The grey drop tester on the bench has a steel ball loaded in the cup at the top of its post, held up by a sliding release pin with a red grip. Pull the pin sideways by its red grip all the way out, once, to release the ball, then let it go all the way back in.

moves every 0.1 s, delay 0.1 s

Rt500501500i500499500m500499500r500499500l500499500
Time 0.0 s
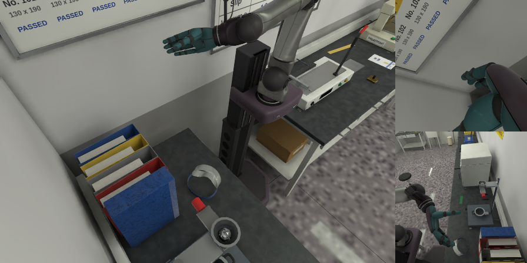C549 R483597425411513457465540585096t515488623i521606624m504606625r487607622l472604602e599582486

R502502496502499501500t500512501i500488501m500488500r500488500l500491505
R504506491505496503500t500512501i500486501l500492504
R507511482509493506500t500514501i500487500m500488500r500489500
R510516475512490508500t500502500i500499500m500499500r500494500l501494502
R512519470514488509500t500511501i500496501m500497500r500493500l500495502
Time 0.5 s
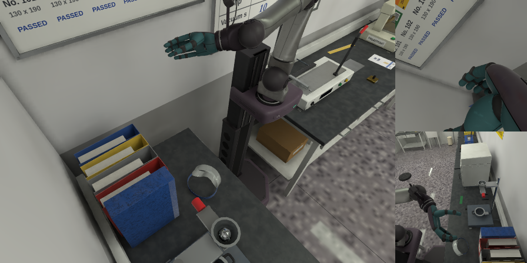C549 R485600420413513453459531585074t515503625i521590625m504593625r488593622l473593608e599582486

R514521468515487510500t500505500i500496500m500495500
R513521468516486511500t500503500i500497500m500495500
R513520467516486511500t500499499i500498499m500495500
R513520467516486510500t500510500i500496500r500499500
R513520467516487510500t500501500i500499500m500499500
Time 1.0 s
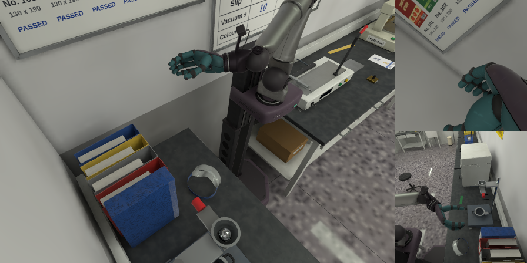C549 R491609405422513439439502579064t515508624i521586625m504587625r488587622l472589609e597582484

R513520468516487511500t500498500i500501500
R513520468516487511500
R512520467516487510500
R512520467516487510500
R511520467515486510500
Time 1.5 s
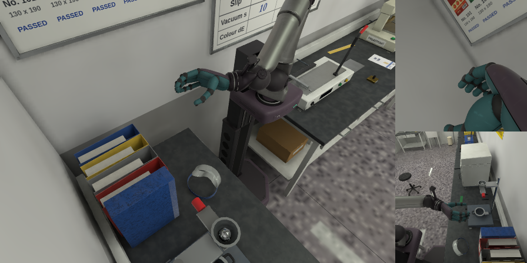C549 R497618389433519428426473562063t515508625i521586625m504587625r488587622l472589609e593582479

R512521468516486511500
R511520468516486511500
R512519467516487511500
R511520467516487510500
R511520467515487510500
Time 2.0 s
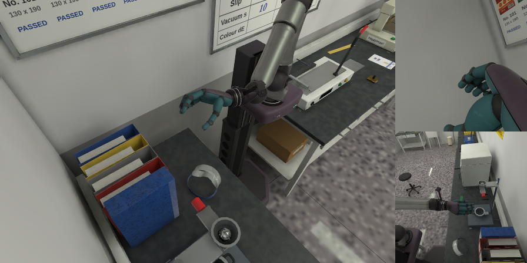C549 R502628374445529421422448535064t515508625i521586625m504587625r488587622l472589609e587582471

R510519467515487510500
R510519467516486510500
R510520467516486510500
R510520467516487511500e484505482
R509520467515487511500
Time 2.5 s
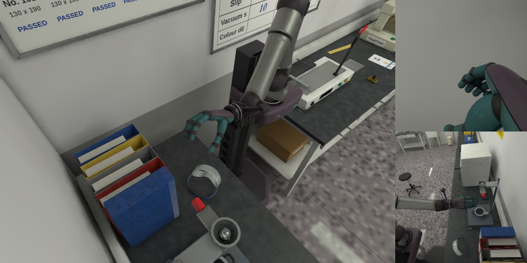C549 R507638358457542420428431503064t515508625i521586625m504587625r488587622l472589609e582583462

R508520467516487511500
R506520467516487510500
R505520467515487510500
R503518472513488508500
R500514479510491506500
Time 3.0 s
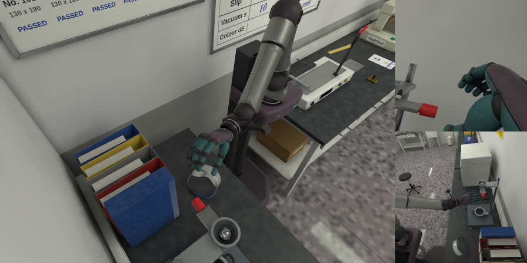C549 R510648343465555424442423471064t515508625i521586625m504587625r488587622l472589609e575586453

R499508488506495504500
hold
hold
hold
hold
hold
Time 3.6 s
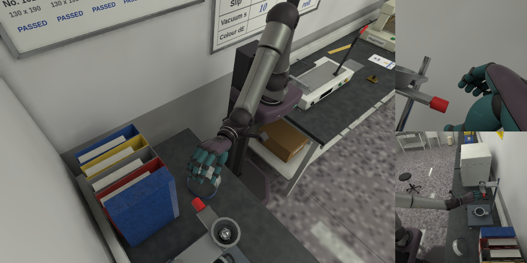C549 R510651338467559426448424462064t515508625i521586625m504587625r488587622l472589609e572588449

R501498502
hold
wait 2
R500500499t500501500i500499500m500499500r500499500
R497504490500499500500t500509500i500495500m500490500r500490500l500490500
R493508479i500495500r500495500
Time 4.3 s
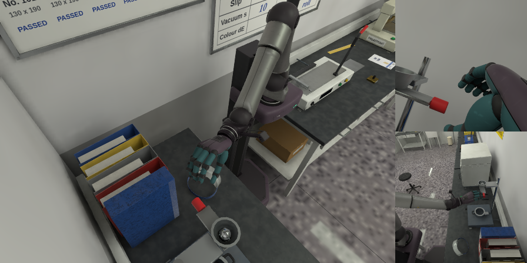C549 R510651338467559426448423462063t515508625i521586625m504587625r488587622l472589609e572588449

R489514470t500504500i500495500m500495500r500495500l500496499
R488517467500499500500t500503500i500495500m500497500r500497500l500499499
R490516473t500499500i500499500m500499500l500499500
R494511483t500507499i500497500m500497499
R497505493t500500499i500499500m500499500
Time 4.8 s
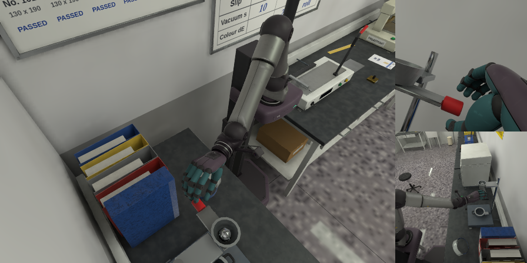C549 R505657326468559426448424461047t515516625i521579625m504577625r488578622l473579609e566595439

Rt500509499i500494500m500497500
Rt500498500i500499500m500501500
Rm500501500
Ri500501500
R501499501t500503500i500495500m500495500r500495500l500496500
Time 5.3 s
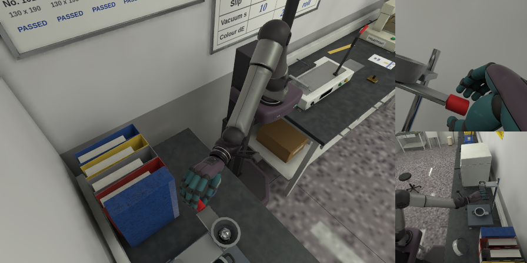C549 R504658324468559426448424461042t515519624i521576625m504576625r488577622l473579609e565596436

Ri500495500m500495500
Ri500495500m500495500r500495500l500496500
Rt500503500i500495500m500495500r500495500l500495500
Rt500503500i500495500m500495500r500495500
Ri500495500m500495500r500495500l500495500
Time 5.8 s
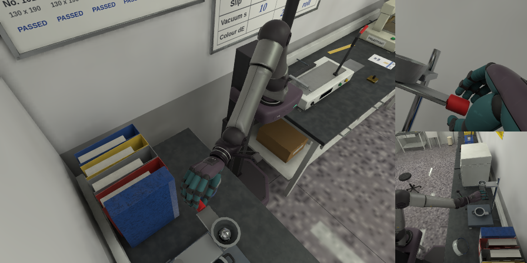C549 R505658324468559426448424461033t515522624i521570625m504570625r488571622l472573609e565596436

Rt500503500i500495500m500495500r500494500l500495500
Rt500503500i500497500m500495500r500495500l500495500
Rt500503501i500500499m500500499r500494500l500495500
Rt500504501i500501500m500501500r500494500l500494500
Rt500505500r500494500l500494500
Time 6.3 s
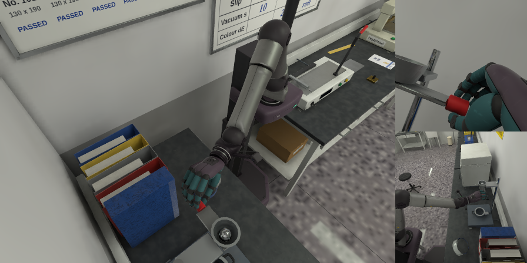C549 R504658324468559426448424461024t515526624i521565626m504564626r488562622l472565609e565596436

Rt500506500r500494500l500494500
Rt500507498i500496499m500498499r500502500l500501500
Rt501517495i500489497m500494498
Rt503528489i499484495m500491497
Rt503530487i499483494m500491496
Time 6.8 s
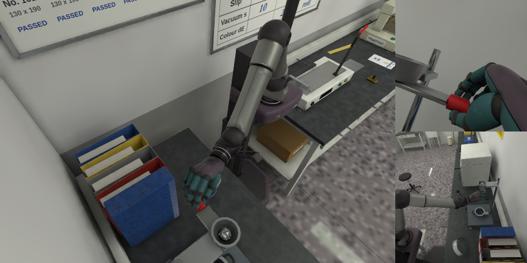C549 R505659324468559426448424461020t515530625i521566626m504565625r488559622l472561609e565596436

R500498503t504531487i499482494m501490496r500499500l500499500
R496498507
R492498513
R486498520
R483498524
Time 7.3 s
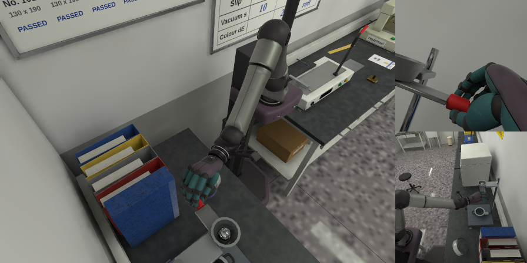C549 R503659326468559426449423461018t515531624i521565625m505564625r488559622l472561609e564596437

R483498524
R485498521
R489498516
R492498512
R495498509
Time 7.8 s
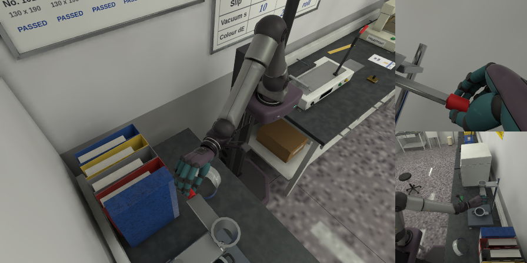C549 R497659333469559425449423461018t516531624i521565625m505564625r488559622l472561609e562595441

hold
hold
hold
hold
hold
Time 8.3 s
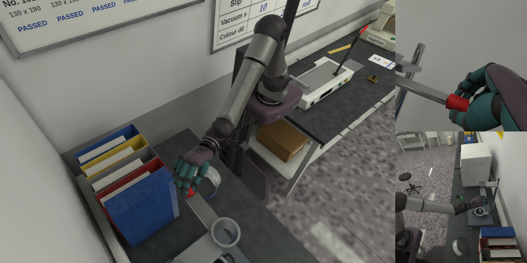C549 R497659334469559425449423461018t516531624i521565625m505564625r488559622l472561609e562594442

R504498498
R510498490
R516498482
R518498480
R515498483
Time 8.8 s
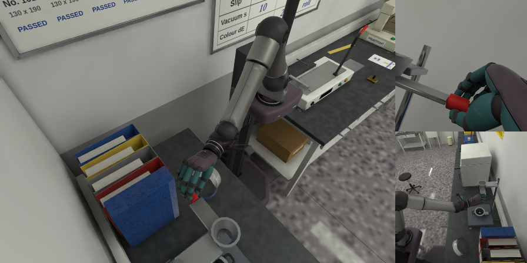C549 R501659329469559425449423461018t516531624i521565625m505564625r488559622l472561609e563595440

R510498489
R505498495
hold
hold
R500498502
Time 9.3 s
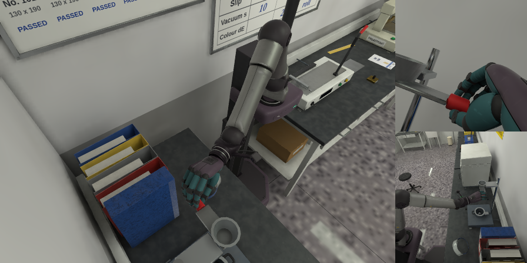C549 R504659324468559426449423461018t516531624i521565625m505564625r488559622l472561609e565596436

hold
Rt502523492i499487496m500493498
R501497503t501508498i500495499m500497499
R501497504t500499500i500501500m500501500r500501500l500501500
R502496505t500497500i500503500m500503500r500504500l500504500
R503494508t500496500i500505500m500505500r500506500l500506500
R507487518t500483499i500516500m500517499r500520500l500516500
R511479528t500472499i500526500m500521500r500526500l499524500
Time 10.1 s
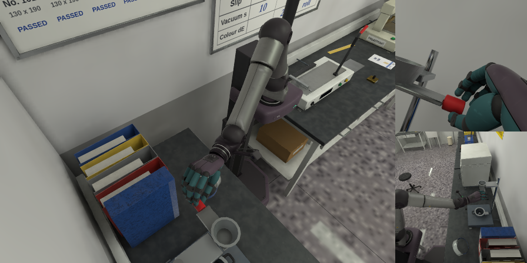C549 R505657326468559426449423461029t516526625i522570626m505569626r488564622l472566610e565595437

R516470539t500470500i500529500m500527501r500535500l499531495
R518466545t500479499i499520499m500523500
R517468542t500487498m500517499r500516499l502512495
R513474533i500504499r500507499l501507496
R508485520
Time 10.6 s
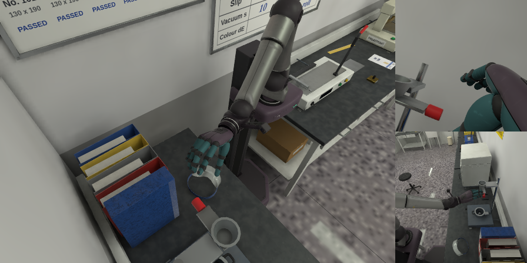C549 R512644343468559426449423462096t516490623i521601626m504605626r487605622l472600604e575586454

hold
R501499502
hold
hold
hold
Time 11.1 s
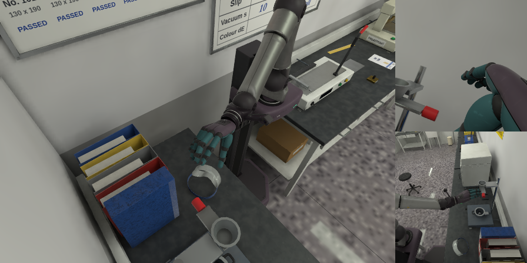C549 R513642346468559426448424461096t515488623i521605624m504606625r487607622l472603603e579584459

hold
hold
hold
hold
hold
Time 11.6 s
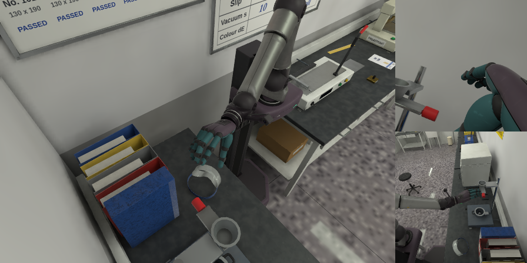C549 R513641346468559426448424461096t515488623i521605624m504606625r487607622l472603603e579584459

hold
